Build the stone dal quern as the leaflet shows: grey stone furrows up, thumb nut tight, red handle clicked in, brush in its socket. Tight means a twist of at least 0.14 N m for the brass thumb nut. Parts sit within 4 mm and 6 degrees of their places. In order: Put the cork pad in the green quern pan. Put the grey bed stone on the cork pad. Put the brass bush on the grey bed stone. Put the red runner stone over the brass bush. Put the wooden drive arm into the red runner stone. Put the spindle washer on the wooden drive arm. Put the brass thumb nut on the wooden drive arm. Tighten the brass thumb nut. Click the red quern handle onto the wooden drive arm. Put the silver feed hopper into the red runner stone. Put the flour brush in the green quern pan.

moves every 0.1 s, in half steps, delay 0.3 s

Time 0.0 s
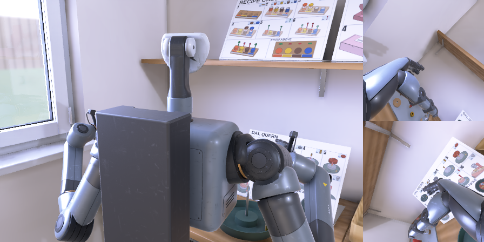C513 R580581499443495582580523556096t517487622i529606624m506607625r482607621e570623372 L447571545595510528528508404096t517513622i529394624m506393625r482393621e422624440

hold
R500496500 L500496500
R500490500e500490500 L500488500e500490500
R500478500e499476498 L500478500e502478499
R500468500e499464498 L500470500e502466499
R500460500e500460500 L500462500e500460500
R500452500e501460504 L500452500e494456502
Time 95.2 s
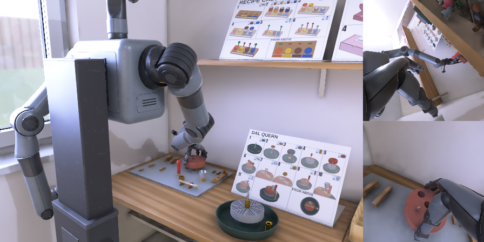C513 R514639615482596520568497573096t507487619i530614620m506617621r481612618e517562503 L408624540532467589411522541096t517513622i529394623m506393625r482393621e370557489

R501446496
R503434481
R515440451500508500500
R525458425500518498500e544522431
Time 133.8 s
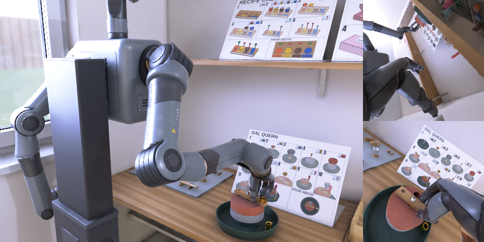C513 R567624483491599511560497580019t516527624i525563624m506561625r486559621e489563404 L408624540532467589411522541096t517513622i529394623m506393625r482393621e370557490

R500498500
hold
hold
hold
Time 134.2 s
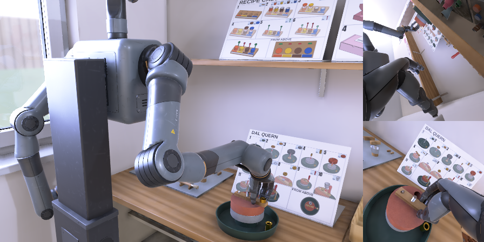C513 R567625483491599511560497580019t516527624i525563624m506561625r486559621e489563404 L408624540532467589411522541096t517513622i529394623m506393625r482393621e370557490

hold
hold
Rt501514497i500494498m500496498r500497499
Rt500503500i500498500m500499500r500499500
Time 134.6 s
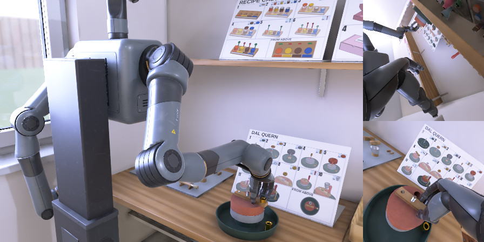C513 R567625483491599511560497580019t516527624i525563624m506561625r486559621e489563404 L408624540532467589411522541096t517513622i529394623m506393625r482393621e370557490

Rt500499500i500501500m500501500r500501500
Rt500499500i500502500m500502500r500502500
Rt500499500i500502500m500502500r500503500
Rt500498500i500503500m500503500r500503500
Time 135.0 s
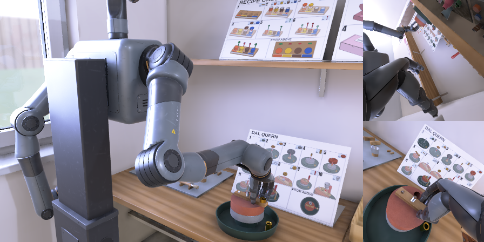C513 R567625483491599511560497580021t516525624i525564625m506562625r486559621e489563404 L408624540532467589411522541096t517513622i529394623m506393625r482393621e370557489

Rt500494499i501506500m500509500r499509500
Rt500496500r499510500
Rt500499500i500504500r499508500
hold
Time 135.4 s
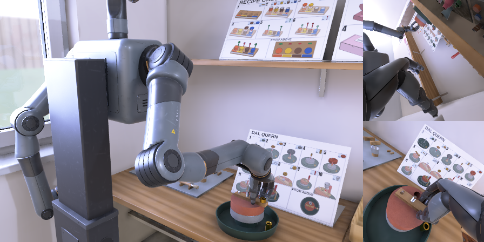C513 R567625483491599511560497580028t516522624i525568625m506566625r486564621e489563404 L408624540532467589411522541096t517513622i529394623m506393625r482393621e370557490

Ri500501500
hold
R500496500
R500484500
R500472500
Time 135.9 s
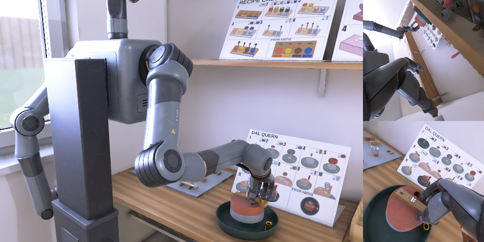C513 R567625483491599511560497580034t516521624i526572625m506572625r485572621e489563404 L408624540532467589411522541096t517513622i529394623m506393625r482393621e370557490

R500462500
R500464500
R500478500
hold
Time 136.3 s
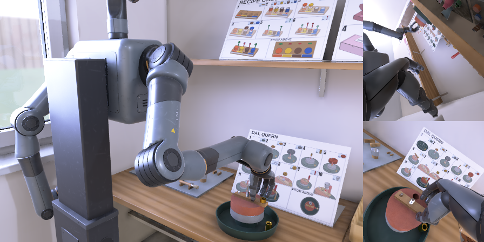C513 R567619483491599511560497580035t516521624i526572625m506572625r485572621e489562403 L408624540532467589411522541096t517513622i529394623m506393625r482393621e370557490

hold
hold
Rt500499500i500503501m500498499
Rt500490501i501512502m500487491r501492496
Rt500478501i502524501m500475474r502477483
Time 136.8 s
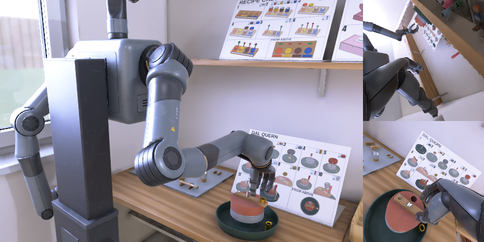C513 R567617483491599511560497580035t516521624i526572625m506572625r485572621e490561402 L408624540532467589411522541096t517513622i529394623m506393625r482393621e370557490

Rt501473499i503525499m500475463r502470463
Rt501476497i502520497m500488466r501478457
Rm500498479r500492466
Rm500500489r500499486
Rm500499494r500500494
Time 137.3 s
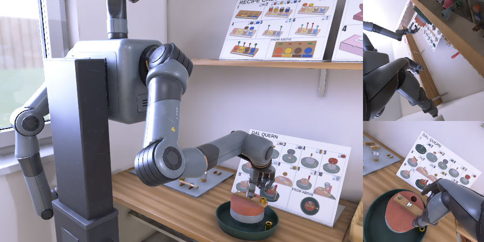C513 R567617483491599511560497580058t517497624i528598626m506545592r487543593e490561402 L408624540532467589411522541096t517513622i529394623m506393625r482393621e370557490

Rt500501500i500497501m500499497r500500497
R489498518500492500500t500506502i499489501
R474498540500480498500t500511502i499485500
R462498558500472498500t500514500i499488498
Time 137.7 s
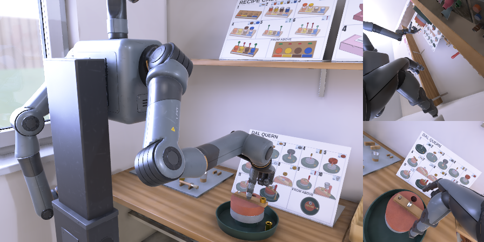C513 R567617483491599511560497580071t517487622i529605624m506544575r487540569e490561402 L408624540532467589411522541096t517513622i529394623m506393625r482393621e370557490

R455498567500468498500t500513496i499489490
R452498570501468496500t500510492i499488485
R452502570501466496500t500511486i499490488
R452504572500466498500t500511488i499490494e536520527
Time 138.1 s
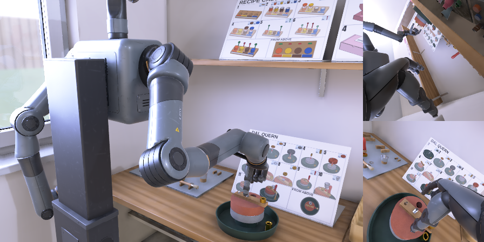C513 R561616492491599509547496588049t517501624i527588623m506544575r487540567e495562403 L408624540532467589411522541096t517513622i529394623m506393625r482393621e370557490

R454508572500466498500t500510492i499490498
R452510572501466496500t500510497i500494499
R452514570501468496500t500506499i500495500
R452516570500468498500i500497500
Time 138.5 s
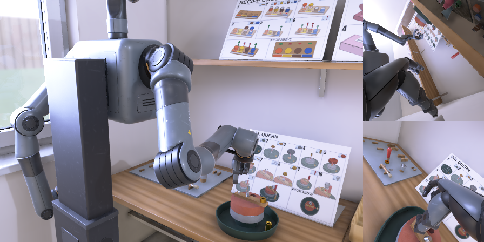C513 R550617508491599507523495597026t517515609i526573610m506544575r487540567e503566409 L408624540532467589411522541096t517513622i529394623m506393625r482393621e370557490

R454518570500466498500
R454520572502466498500t500502500
R452522572502466498500t500503500e531524560
R452526572501468496500t500500499i500498499
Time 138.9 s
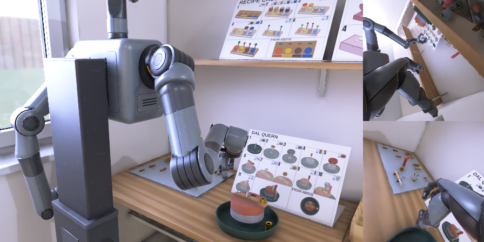C513 R540620523493600504497495600016t518523608i526566609m506544575r487540567e513570418 L408624540532467589411522541096t517513622i529394623m506393625r482393621e370557490

R452528572501468496500t500499500i500501500
R452530572502466498500t500501500i500499500
R452534570500466498500t500505499i500496499m500500498r500501498
R453536568500468498500t500508498i499492497m500500497r500500497
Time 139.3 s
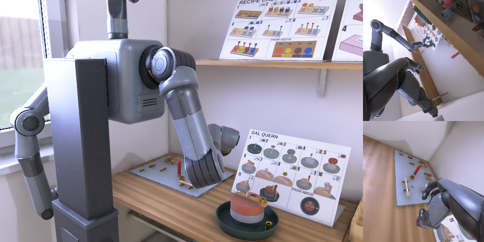C513 R529626539494600503472495596013t518525607i526565609m506544575r487540567e520575432 L408624540532467589411522541096t517513622i529394623m506393625r482393621e370557489

R457536565502470498500t499500500i500502500m500500501r500500501
R462532556502474498500t500498501m500500502r500500501
R469526547502478498500
R475520536502484498500i500502501
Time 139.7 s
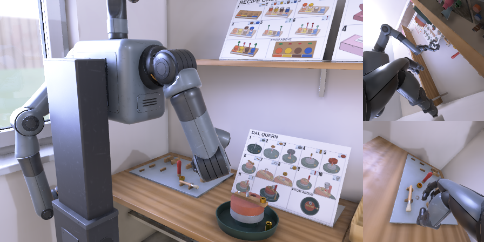C513 R519634554496600502448496586006t518530606i525560607m506544573r487540565e525577450 L408624540532467589411522541096t517513622i529394623m506393625r482393621e370557489

R483516525502488498500
R490510512
R497502505500498500500
hold
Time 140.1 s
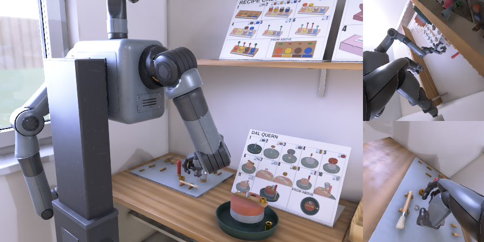C513 R513639564497600502436497577012t518527607i526566609m506544575r487540566e526576461 L408624540532467589411522541096t517513622i529394623m506393625r482393621e370557489

hold
R500500500
hold
hold
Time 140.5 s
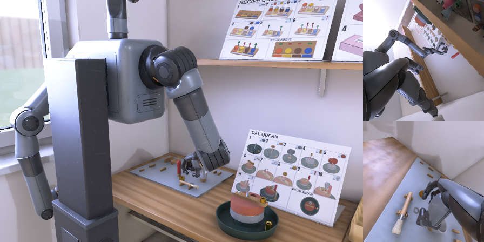C513 R512640565498600502434497575012t518527608i526566609m506544575r487540566e526576462 L408624540532467589411522541096t517513622i529394623m506393625r482393621e370557489

R504516501
R507532503
R505538503
R503536504
R500528502
R500518500
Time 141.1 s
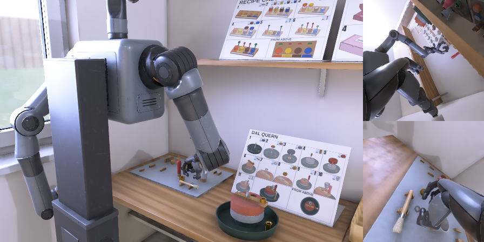C513 R513645565498600501434497575012t518527608i526566609m506544575r487540566e526576464 L408624540532467589411522541096t517513622i529394623m506393625r482393621e370557489

R500508500
hold
hold
hold
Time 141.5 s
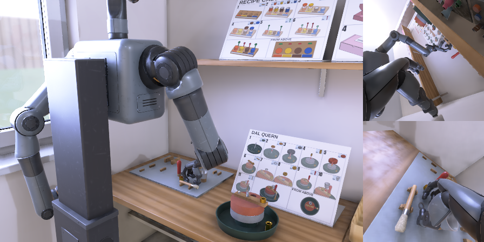C513 R513650566498600501434497575012t518527608i526566609m506544575r487540566e525576465 L408624540532467589411522541096t517513622i529394623m506393625r482393621e370557489

R500502500
hold
R500502500
R500504500
R500504500
hold
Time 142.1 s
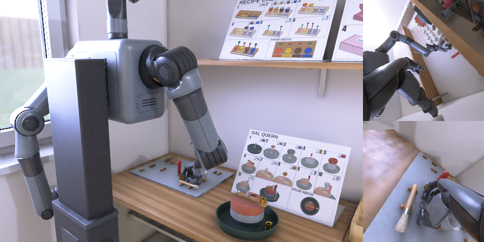C513 R513650566498600502434497575012t518527608i526566609m506544575r487540566e525576465 L408624540532467589411522541096t517513622i529394623m506393625r482393621e370557489

R500502500
hold
hold
hold
hold
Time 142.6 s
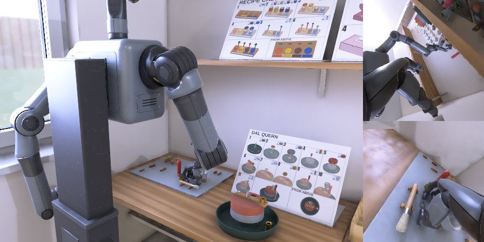C513 R513651566498600502434497575012t518527607i526566609m506544575r487540566e525576465 L408624540532467589411522541096t517513622i529394623m506393625r482393621e370557489

R500502500
hold
Rt499499501
R500504500
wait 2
R502502500t500504501i500495500
hold
Rt500504500i500495500
Ri500495500
Ri500495500
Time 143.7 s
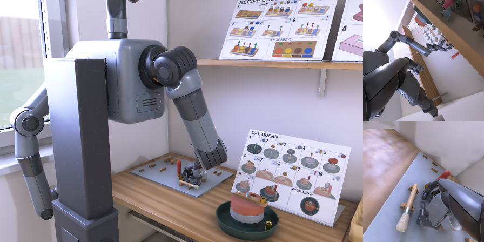C513 R513651566498600501434497575008t517529608i525563609m506544575r487540566e525576465 L408624540532467589411522541096t517513622i529394623m506393625r482393621e370557489

Rt500497500i500499499
Rt500501499i500498498m500500499r500500499
Rt501503499i500496498m500500497r500500497
R500502500
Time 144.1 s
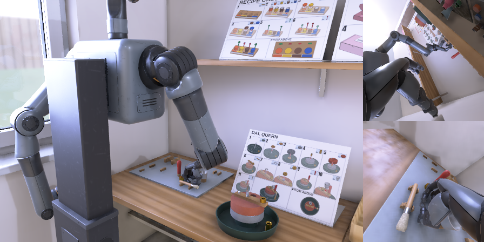C513 R513651566498600502434497575005t517530607i525559609m506544575r487540566e525576465 L408624540532467589411522541096t517513622i529394623m506393625r482393621e370557489

Ri500495498m500500497r500500497
R500504500t500504499m500500497r500500497
Rm500500497
Rm500500497r500500497
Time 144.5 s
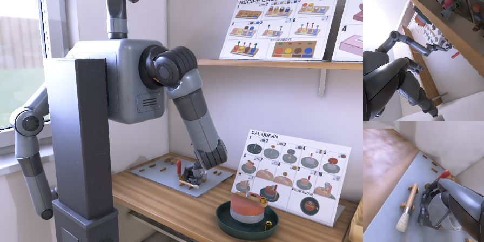C513 R513651566498600502434497575005t517530607i525559609m506544572r487540563e525576466 L408624540532467589411522541096t517513622i529394623m506393625r482393621e370557489

hold
Ri500495498m500500497r500501497
hold
Rm500500497r500501498
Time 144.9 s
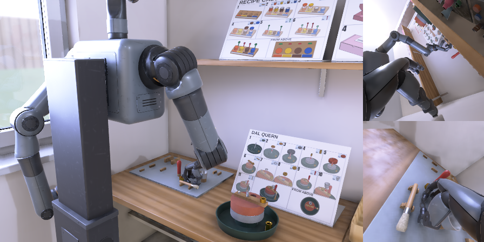C513 R513651566498600502434497575005t517530607i525559609m506544568r487540560e525576466 L408624540532467589411522541096t517513622i529394623m506393625r482393621e370557489

R500496500
R500482500
R502462498m500501498r500501499
R506446489
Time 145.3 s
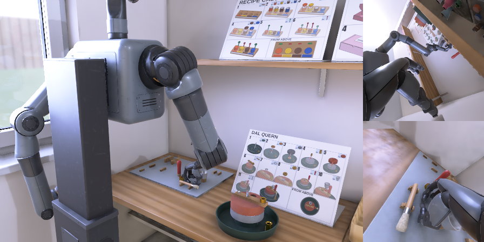C513 R513651566498600501434497575005t517530607i525558609m506544565r487542557e525576465 L408624540532467589411522541096t517513622i529394623m506393625r482393621e370557489

R510448482500506500500
R513466478500518500500
R518480471500528500500
R524484460500532500500
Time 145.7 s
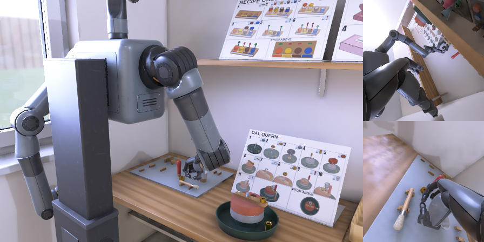C513 R514641564498600502436497576005t517530608i525558609m506545563r486543556e527576460 L408624540532467589411522541096t517513622i529394623m506393625r482393621e370557489

R527484453500534500500
R529484453500536500500
R529484453500534500500
R529484451500534500500
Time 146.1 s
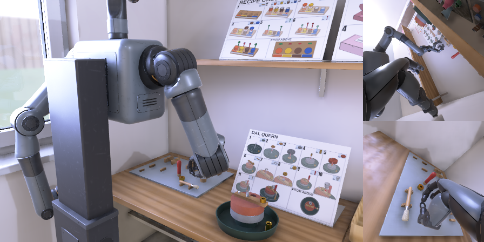C513 R519637556498600502455497589005t517530608i525558609m506545563r486543556e522577447 L408624540532467589411522541096t517513622i529394623m506393625r482393621e370557489

R529486451500534500500e452500449
R529486453500534500500
R529484453498536498500
R529484451498536498500
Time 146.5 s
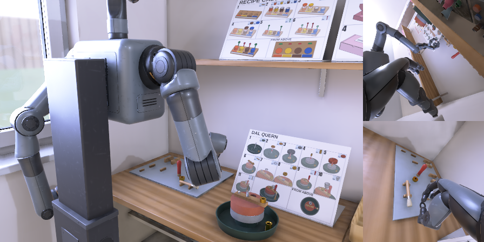C513 R526633545498600503480496598005t517530608i525558609m506545563r486543556e514577435 L408624540532467589411522541096t517513622i529394623m506393625r482393621e370557490

R527484451500534500500
R527486453500534500500
R529486453500534500500
R529484453500536500500
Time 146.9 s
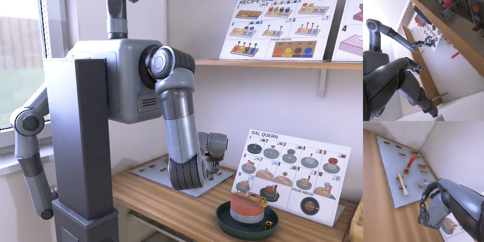C513 R532629535499600503507497600005t517530608i525558609m506545563r486543556e503576426 L408624540532467589411522541096t517513622i529394623m506393625r482393621e370557490

R529484453498536498500
R529484453498534498500
R529484451500534500500
R529484451500534500500
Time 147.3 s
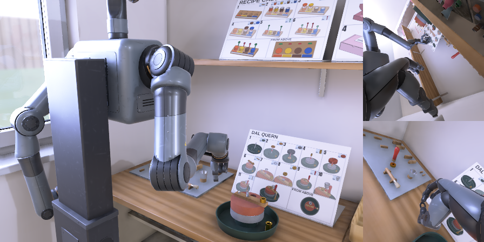C513 R539626524500600503534497594005t517530608i525558609m506545563r486543556e492574421 L408624540532467589411522541096t517513622i529394623m506393625r482393621e370557490

R527484453498534500500e459490496
R529484453498536500500e474488490
R529484453500536498500e474490490
R529484453500534498500e482490487
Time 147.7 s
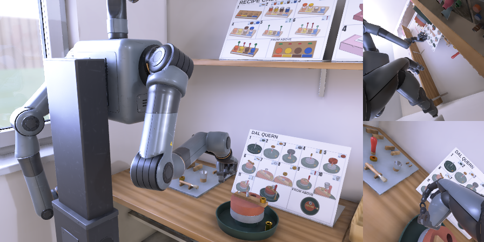C513 R545622514500600503557497582005t517530608i525558609m506545563r486543556e481572419 L408624540532467589411522541096t517513622i529394623m506393625r482393621e370557490

R529484453500534500500e488490488
R529482453500534500500e496488484
R529484453498536500500e494490489
R531484453498536500500e490494498
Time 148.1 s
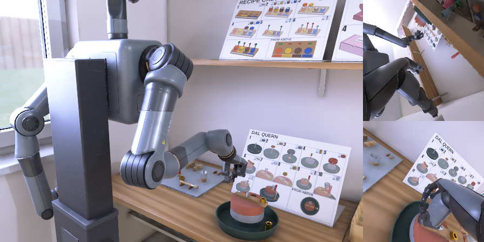C513 R552619503501600503577497564005t517530608i525558609m506545563r486543556e478570416 L408624540532467589411522541096t517513622i529394623m506393625r482393621e370557489

R526486460500534500500t502505498e493496497
R518492469500532500500e501498496
R515502476498526500500e503500495
R517514475498516498500e501498496
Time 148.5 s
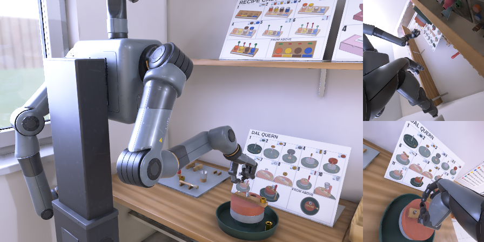C513 R558615493502600502591498542005t517530608i525558609m506545563r486543556e476568415 L408624540532467589411522541096t517513622i529394623m506393625r482393621e370557490

R515524478
R508530487500502500500
R502522498
R500510500
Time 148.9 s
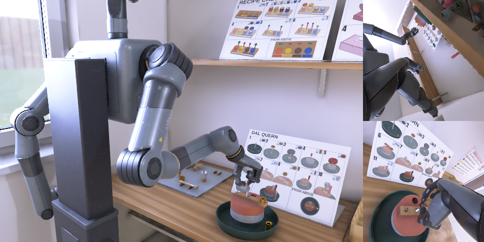C513 R561618488502600501596498529005t518530608i525558609m506545563r486543556e477567414 L408624540532467589411522541096t517513622i529394623m506393625r482393621e370557490

hold
hold
hold
hold
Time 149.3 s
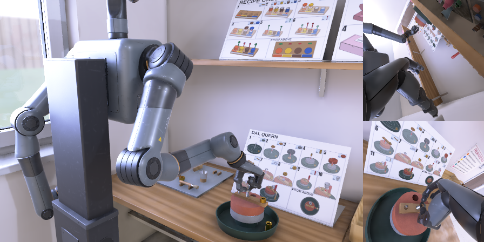C513 R562621487502600501596498529005t518530608i525558609m506545563r486543556e476567414 L408624540532467589411522541096t517513622i529394623m506393625r482393621e370557490

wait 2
R500500502
R501500504498500502500
R501502504
R500506502498500500500
R500510500
R500510500
